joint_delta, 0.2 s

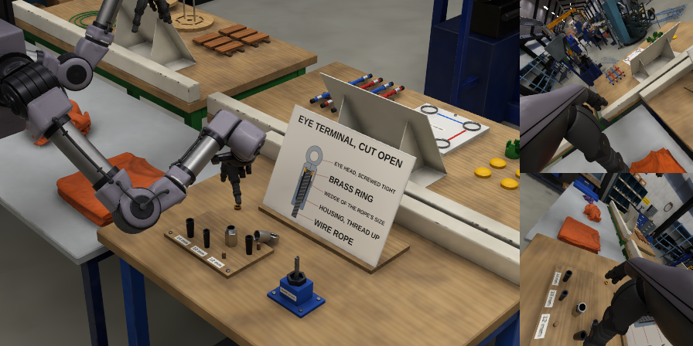R joints 14 41 102 72 -89 -48, 481 -376 209, 0 0 -100, 46 89 0, 96, tips 15 -12 123, 26 105 124, 5 106 125, -11 40 66, -27 38 59. L joints 59 -22 89 -22 -111 0, 622 128 487, 0 0 -100, -100 0 0, 96, tips 15 12 123, 26 -105 124, 5 -106 125, -16 -106 122, -40 -102 103. Torso joints 634. Base. Camera -727 -1754 1338, 59 63 -51, 73 -69 0

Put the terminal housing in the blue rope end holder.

R501485493485498493497t500506501i499494501m500494500r500500500l500500500 B500500500
